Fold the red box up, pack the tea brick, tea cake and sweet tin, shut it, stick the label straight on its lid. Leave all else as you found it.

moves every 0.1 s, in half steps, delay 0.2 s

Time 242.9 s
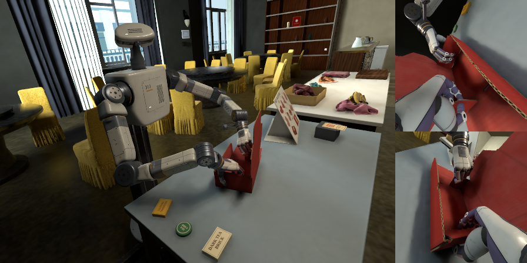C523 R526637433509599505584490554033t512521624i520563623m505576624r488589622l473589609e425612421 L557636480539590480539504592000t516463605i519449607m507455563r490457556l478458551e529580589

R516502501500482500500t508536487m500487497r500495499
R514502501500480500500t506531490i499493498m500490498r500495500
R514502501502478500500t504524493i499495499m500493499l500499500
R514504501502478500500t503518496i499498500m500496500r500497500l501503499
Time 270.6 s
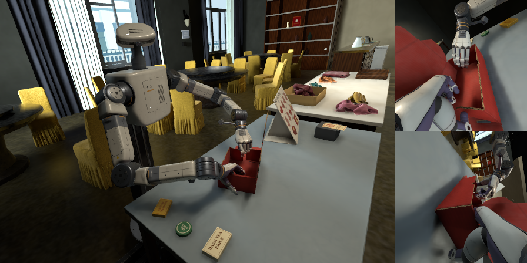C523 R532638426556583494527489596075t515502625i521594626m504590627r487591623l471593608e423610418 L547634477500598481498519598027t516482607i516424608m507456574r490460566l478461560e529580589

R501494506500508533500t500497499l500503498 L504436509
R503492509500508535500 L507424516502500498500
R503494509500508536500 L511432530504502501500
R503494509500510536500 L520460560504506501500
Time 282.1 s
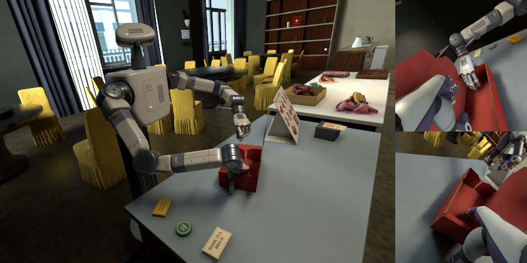C523 R532641431500600495541504591096t515488623i521606624m503609625r487607622l472603603e446599419 L545612477501597474498526597028t516483606i516424608m507456574r490460566l478461560e533568593

Rm502477503 L505504495
L505506495
Rm502477503
Rm502476503
hold
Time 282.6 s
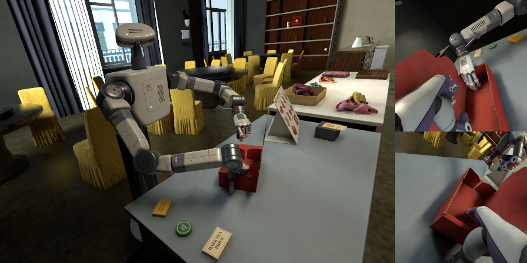C523 R532641431500600495541504591096t515488623i521606624m504608625r487607622l472603603e446599419 L545612476501597474498526597028t516483606i516424608m507456574r490460566l478461560e533568592

hold
Rm501475503
hold
hold
Rm502475502
Rm502474502
hold
hold
hold
Rm502474503
hold
hold
hold
hold
hold
hold
Rm502473502
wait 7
Rm502473502
hold
hold
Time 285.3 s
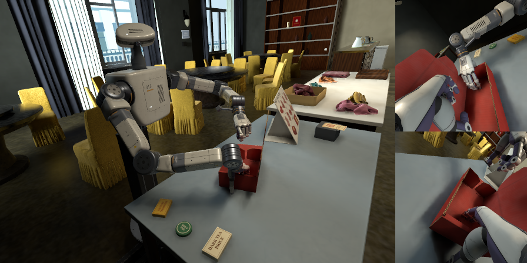C523 R532641432500600495541504591096t515488623i521606624m504607625r487607622l472603603e446599419 L545612476501597474498526597028t516483606i516424608m507456574r490460566l478461560e533568592

hold
hold
hold
hold
Rm501476503
hold
hold
Rm501477502
hold
hold
Rm501478502
hold
hold
Rm501479502
hold
hold
Rm501480502
hold
hold
Rm501481503
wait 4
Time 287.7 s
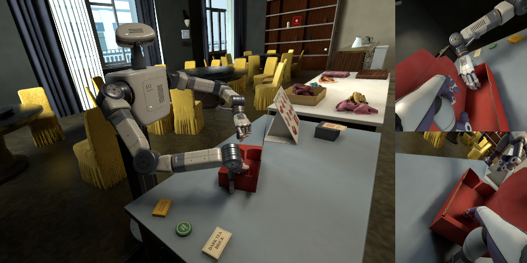C523 R532641431500600495541504591096t515488623i521606624m504606626r487607622l472603603e446599419 L545612476501597474498526597028t516483606i516424608m507456574r490460566l478461560e533568592

Rm501481502
hold
hold
hold
hold
Rm500482503
hold
hold
hold
hold
hold
Rm501482503
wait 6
Rm501483502
hold
hold
hold
hold
Rm502483503
hold
hold
Rm501482504
hold
hold
hold
hold
hold
R491536492 L521506530504500501500
R492540497m501482503 L539510566508502501500
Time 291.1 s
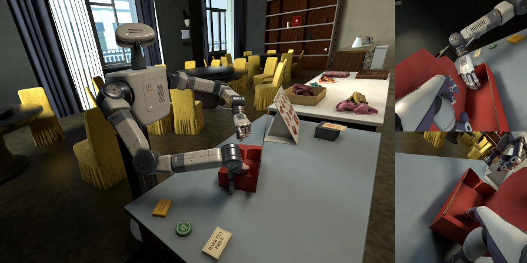C523 R532641431500600495541504591096t515488623i521606624m504607625r487607622l472603603e446599419 L545612476501597474498526597028t516483606i516424608m507456574r490460566l478461560e533568592

R492542497 L548510584508502501500
R493540495488500512500 L548512584508502501500
L548514582510502500500
Rm501486503 L546512581510502500500
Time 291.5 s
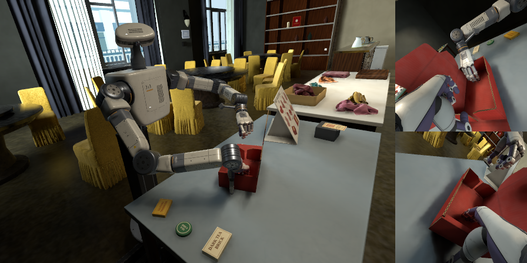C523 R532641432501600496541504591096t515488623i521606624m504604625r487607622l472603603e446600419 L551613488501598478499522597028t516483606i516424608m507456574r490460566l478461560e530566600

Rm500487504 L547512580510500500500
R490540490m500488504 L545518579508500501500e481484535
L542534571508502501500e485490526
Rm500489504 L535550555506502501500
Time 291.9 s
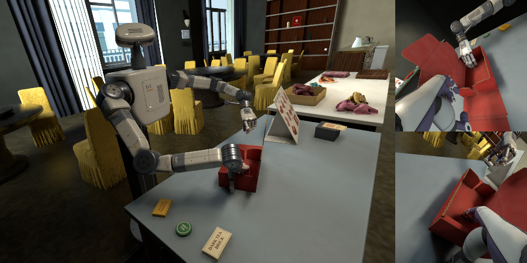C523 R533641432501600496541504591096t515488623i521606624m505603625r487607622l472603603e446600419 L560615506501599484500516599028t516483606i516424608m507456574r490460566l478461560e526563609

L524568535506500501500
Rm500490504 L516578515
L508584501
Rm500491503 L504578499
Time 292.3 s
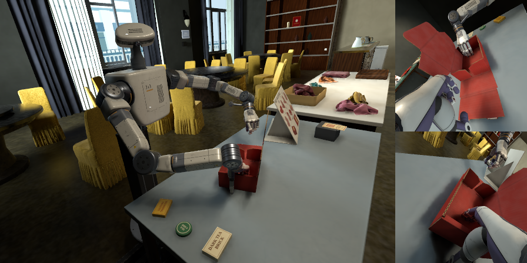C523 R532641432501600496541504591096t515488623i521606624m504604626r487607622l472603603e446600419 L567624519501599488500512599028t516483606i516424608m507456574r490460566l478461560e523564613

L503552496
Rm500491503
Rm500492503 L505504497
Rm500493503
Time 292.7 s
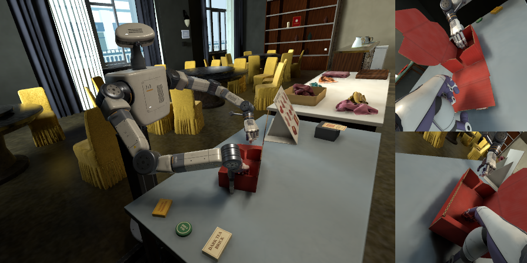C523 R532641432501600496541504591096t515488623i521606624m504604626r487607622l472603603e446600419 L567639520501599489500511599028t516483606i516424608m507456574r490460566l478461560e523570610

hold
hold
Rm500493503 L507504497
Rm500494503
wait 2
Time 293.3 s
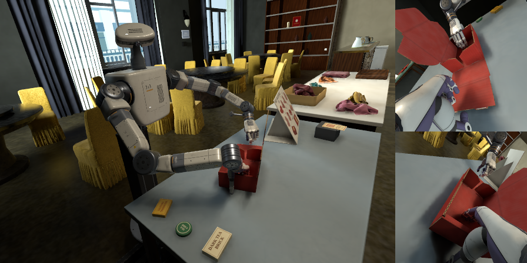C523 R532641432501600496541504591096t515488623i521606624m504605625r487607622l472603603e446600419 L567639520501599489500511599028t516483606i516424608m507456574r490460566l478461560e523570610

Rm500494503
Rm500495503
hold
hold
hold
Rm500495504
Rm500496504
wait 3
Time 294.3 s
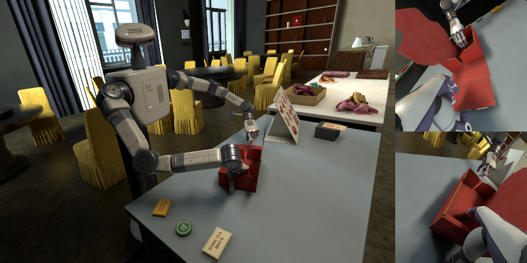C523 R532641431501600496541504591096t515488623i521606624m504606626r487607622l472603603e446599419 L567639520501599489500511599028t516483606i516424608m507456574r490460566l478461560e523570610

Rm500495503
hold
Rm500496502
hold
hold
hold
hold
hold
Rm499496503
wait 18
L504518499
L505530497
L503532494
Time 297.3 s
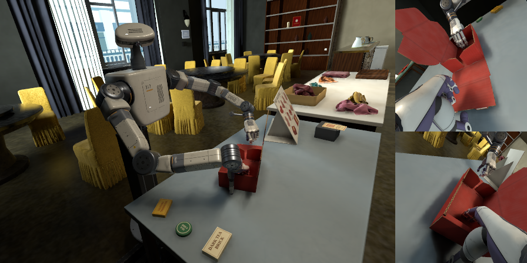C523 R532641431501600496541504591096t515488623i521606624m504606625r487607622l472603603e446600419 L567639520501599489500511599028t516483606i516424608m507456574r490460566l478461560e523570610

Rm500496504 L502526490
L500520488
L499512484
L501506484e505496493
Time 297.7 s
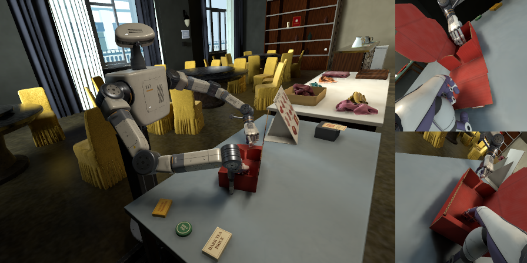C523 R532641431501600496541504591096t515488623i521606624m504606625r487607622l472603603e446600419 L567643520501599489500511599028t516483606i516424608m507456574r490460566l478461560e523573609

L501504486
hold
Rm499496502
hold
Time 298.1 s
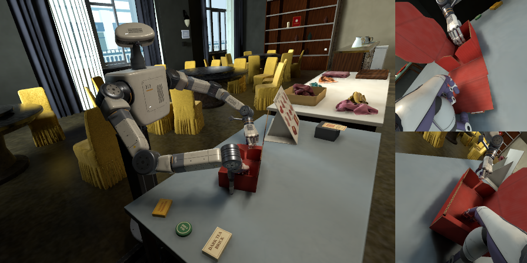C523 R532641431501600496541504591096t515488623i521606624m504606626r487607622l472603603e446599419 L566645517501599489500511599028t516483607i516424608m507456574r490460566l478461560e523573607

Lt501499500
Rm500497502
Lt501498500
hold
Lt501498499
hold
Rm499497503
Rm499497504
L501502492
hold
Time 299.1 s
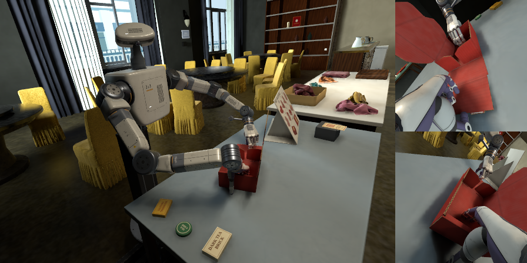C523 R532641431501600495541504591096t515488623i521606624m504606625r487607622l472603603e446599419 L566645517501599489500511599028t516483607i516424608m507456574r490460566l478461560e523573607

L502500490
L502492488t501498499
Rm500498503 L500484488
L499478484
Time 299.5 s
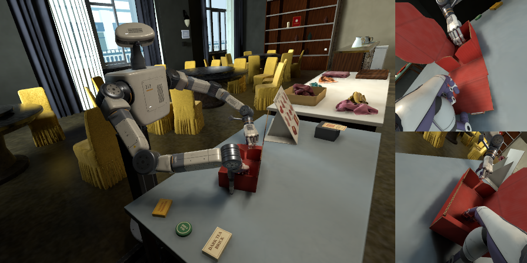C523 R532641431501600496541504591096t515488623i521606624m504606626r487607622l472603603e446599419 L566644517501599489500511599028t516483607i516424608m507456574r490460566l478461560e523572607

L499474482
Rm500498502 L498472477
L496474475
Rm500498502 L496480475
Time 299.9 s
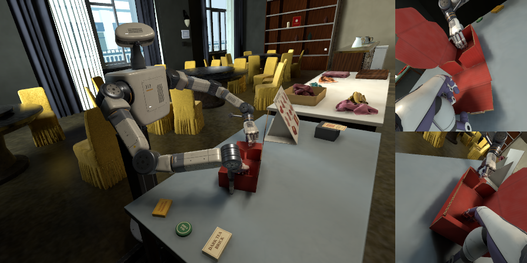C523 R532641431501600496541504591096t515488623i521606624m504606626r487607622l472603603e446599419 L565638515501599489500511599027t516482606i516424608m507456574r490460566l478461560e524570608

L498488479
Rm500498503
hold
hold
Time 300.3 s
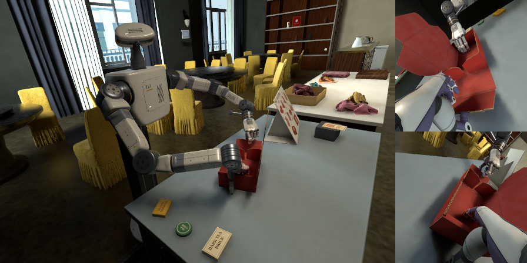C523 R532641431501600495541504591096t515488623i521606624m504606625r487607622l472603603e446599419 L564634512501599489500511599027t516482606i516424608m507456574r490460566l478461560e525569608

hold
R494538497 L507502507489500502500
R494536497 L512502523480500500500
L518520536478500500500
L518542536478500500500t500501501
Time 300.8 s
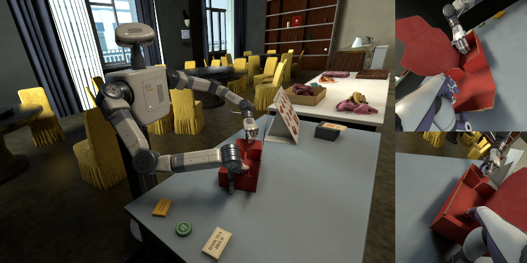C523 R532641431501600496541504591096t515488623i521606624m504607625r487607622l472603603e446599419 L564633513501599486501514599027t516482606i516424608m507456574r490460566l478461560e524569609

R494536497 L514558525480500500500
L506562509484500501500
L499542484e496526487
L494514466e509506485
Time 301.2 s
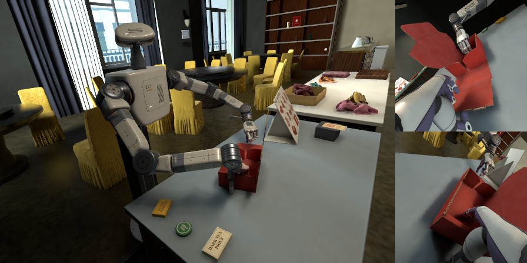C523 R532641431500600495541504591096t515488623i521606624m504607625r487607622l472603603e446599419 L567641519501595469501531595027t516482607i516424608m507456574r490460566l478461560e518575613

Rm499497502 L490490464498500502500
L495472473496500501500
L496454477494500501500
L496442475492500501500
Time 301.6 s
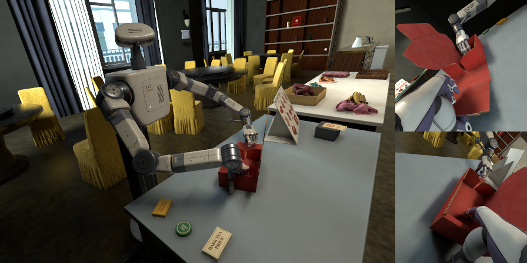C523 R532641431500600495541504591096t515488623i521606624m504607625r487607622l472603603e446599419 L565642514501594466500534594027t516482607i516424608m507456574r490460566l478461560e519578610

L493438470490500500500
L492436464490500500500t499501499
L489440457492500501500e510480500
L487446451492500501500e513482494
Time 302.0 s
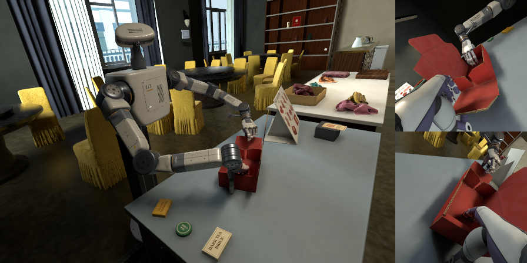C523 R532641431500600495541504591096t515488623i521606624m504607625r487607622l472603603e446599419 L563629508501592460501540592027t516482607i516424608m507456574r490460566l478461560e519575612

L485452447
Rm500497503 L482460442
L481468434504500501500
L482476432508500501500
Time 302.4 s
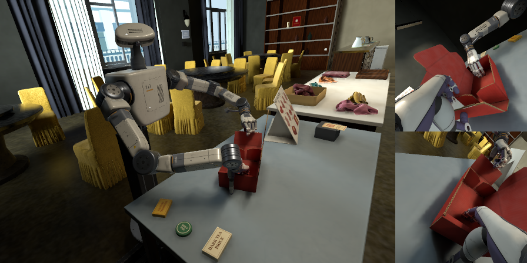C523 R532641431500600495541504591096t515488623i521606624m504607625r487607622l472603603e446599419 L559617498501590456501544590028t515483606i516424608m507456574r490460566l478461560e522571611

L482484432512500502500t501500500
L481492434516500501500e539472444
L483500438520500500500
L487504447518500499500
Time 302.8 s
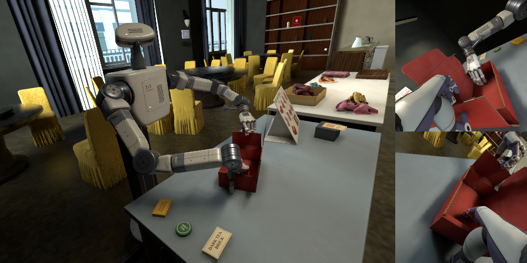C523 R532641431500600495541504591096t515488623i521606624m504607625r487607622l472603603e446599419 L554612484501592462501538592028t515483606i516424608m507456574r490460566l478461560e528568603

L496506467512498500500t501499499
hold
L504504499500500502500
L504502499
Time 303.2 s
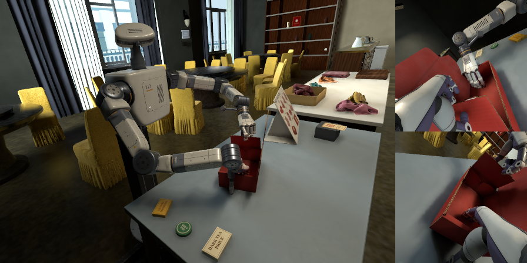C523 R532641431500600495541504591096t515488623i521606624m504607625r487607622l472603603e446599419 L551612476501596472500528596027t516482606i516424608m507456574r490460566l478461560e534564592

hold
L505504497t500501500
hold
Rm500496503
hold
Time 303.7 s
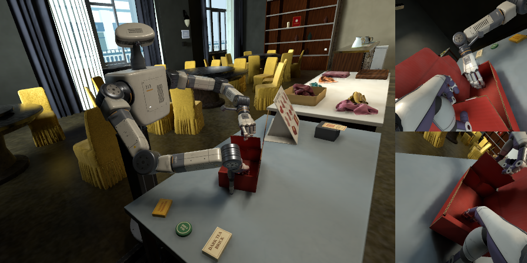C523 R532641431500600495541504591096t515488623i521606624m504607625r487607622l472603603e446599419 L551612476501596471501529596027t517482606i516424608m507456574r490460566l478461560e534564592

hold
Lt499501500
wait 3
Rm499496503 L515496527496500499500
L528488560494500501500
L537484586492500501500
L540484595492500501500
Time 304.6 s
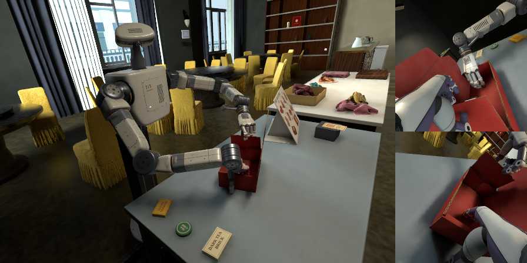C523 R532641431500600495541504591096t515488623i521606624m504607625r487607622l472603603e446599419 L551611478501596471501529596028t516483606i516424608m507456574r490460566l478461560e534564594

L543484599494500501500t501500500e463484571
L538486594498498502500
L521494589498488502500
L499506585496476501500
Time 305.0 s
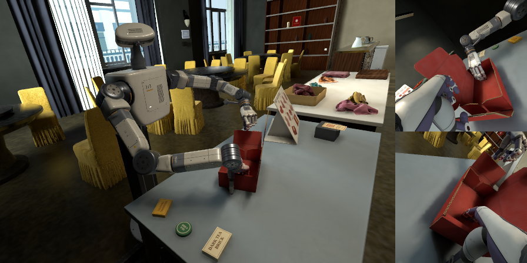C523 R532641431500600495541504591096t515488623i521606624m504606625r487607622l472603603e446599419 L559607498501594465501535594028t516483607i516424608m507456574r490460566l478461560e526562610

L489510581494470499500
Rm500496502 L489512581494468499500
L490512579496468501500
L491512574496472501500
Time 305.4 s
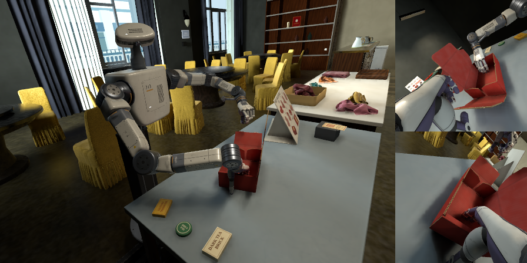C523 R532641431500600495541504591096t515488623i521606624m504606625r487607622l472603603e446599419 L559606517507592462487538591028t516483607i516424608m507456574r490460566l478461560e514555625

L496508546496482499500
hold
hold
hold
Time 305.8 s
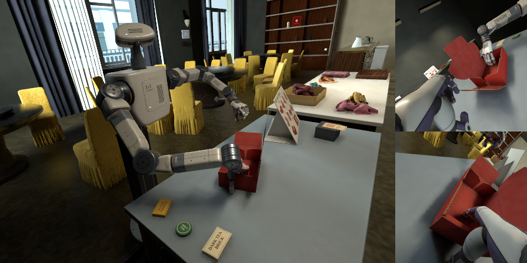C523 R532641431500600495541504591096t515488623i521606624m504606625r487607622l472603603e446599419 L557607532515591461469542586028t516483607i516424608m507456574r490460566l478461560e503546635

L505504497502500502500
Rm500496503
Lt500501503i500498504m500501503
Lt503508511i500489513m499497520r500503509l501501503
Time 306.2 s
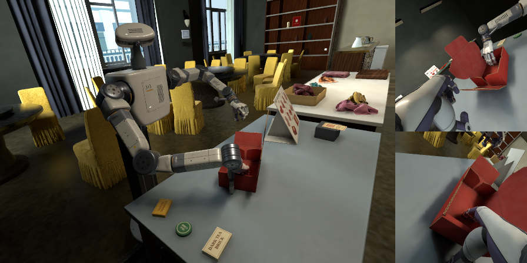C523 R532641431500600495541504591096t515488623i521606624m504606625r487607622l472603603e446599419 L557608532515591461469541586028t516483607i516424608m507456574r490460566l478461560e503546635

Lt500517516i502478516m498475542r498490538l501501523
Lt498525513i504477511m497451545r496458554l498480545
Lt498521506i505487504m499443529r497440543l491446542
Lt499511500m500465508r499449517l492440520
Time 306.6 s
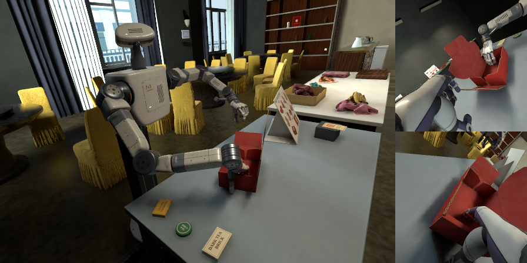C523 R532641431500600495541504591096t515488623i521606624m504607625r487607622l472603603e446599419 L557608532515591462469541586044t518491618i516411621m505452597r490463580l480463566e503546635

Rm500496504 Lt499504499i502497499m500481500r501469500l496461500
Ll501485495
Lr500492499l500491495
Lr500497500
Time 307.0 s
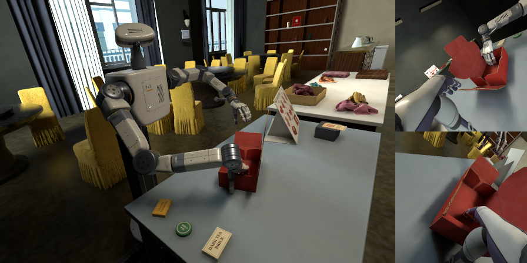C523 R532641431500600495541504591096t515488623i521606624m504607625r487607622l472603603e446599419 L557608532515591462469541586096t516511623i521397625m504398625r487401623l472404607e503546635

hold
Rm499496502
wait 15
Rm500497502
hold
hold
Rm500496503 Le500502500
Le500502500
Le500502500
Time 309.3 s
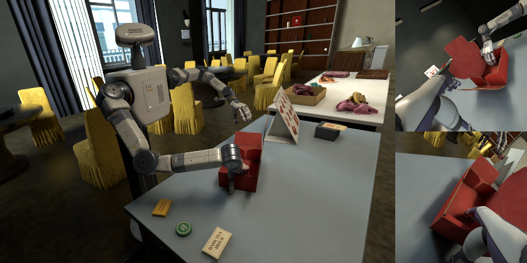C523 R532641431500600495541504591096t515488623i521606624m504607625r487607622l472603603e446599419 L557608532515591462469541586096t515512623i521394624m504394625r487393622l472399604e503546635

Le500500500
Le500500500
Le500500500
Le500502500
Le500502500
Le500500500
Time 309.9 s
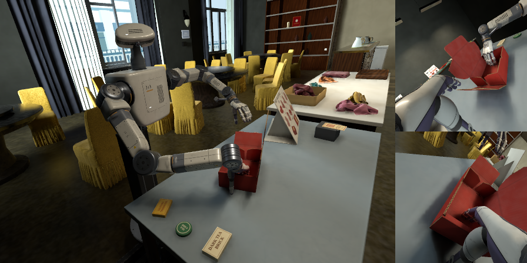C523 R532641431500600495541504591096t515488623i521606624m504607625r487607622l472603603e446600419 L557608532515591462469541586096t515512623i521394624m504394625r487393622l472399604e503546635

Le500500500
Re503500505 Le470580507
L505504497500502500500e462606507
Le453608512
hold
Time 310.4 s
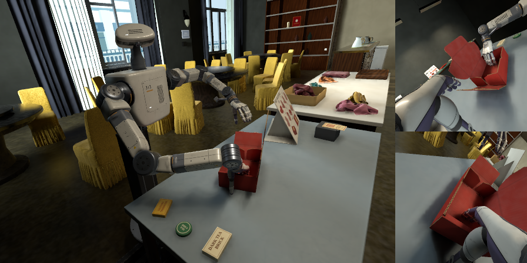C523 R532641431500600495541504591096t515488623i521606624m504607625r487607622l472603603e446600419 L557607531515591461470541586096t515512623i521394624m504394625r487393622l472399604e503547635

L520510536
hold
L515506527502490500500
Rm500495504
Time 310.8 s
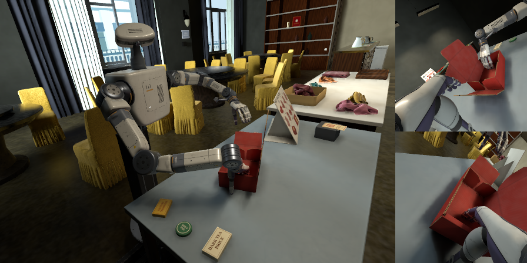C523 R532641431500600495541504591096t515488623i521606624m504607625r487607622l472603603e446599419 L555607528513591460473542587096t515512623i521394624m504394625r487393622l472399604e501558635

hold
hold
hold
hold
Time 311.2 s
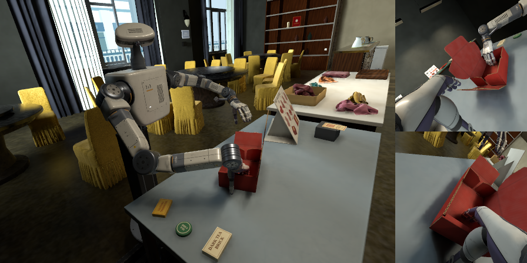C523 R532641431500600495541504591096t515488623i521606624m504606625r487607622l472603603e446599419 L557608532515591461469542586096t515512623i521394624m504394625r487393622l472399604e497560636

Rm500496502
hold
hold
Rm499496502
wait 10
Rm500496503
hold
hold
hold
hold
L512540492496500499500t500497501i500505501m500504500r500504500l500504502
L517576483492500499500t500489501i500517501m500512500r500512500l500511505
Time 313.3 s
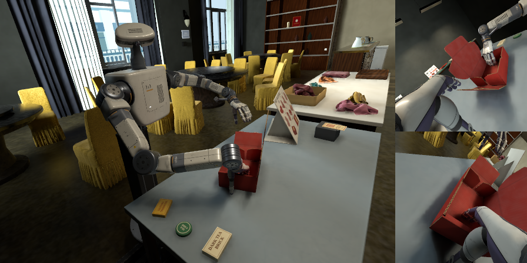C523 R532641431500600495541504591096t515488623i521606624m504607625r487607622l472603603e446599419 L557608532515591461469542586096t515512623i521394624m504394625r487393622l472399604e498560636

L519592471490504498500t500489501i500516501m500512500l500511505
Rm500495503 L517584462492508497500t500487500i500513500m500512500r500511500l500505502
L504556442492520499500t500489500m500512500r500511500l500504501
L496524422490530498500t500495500i500504500m500502500r500509500
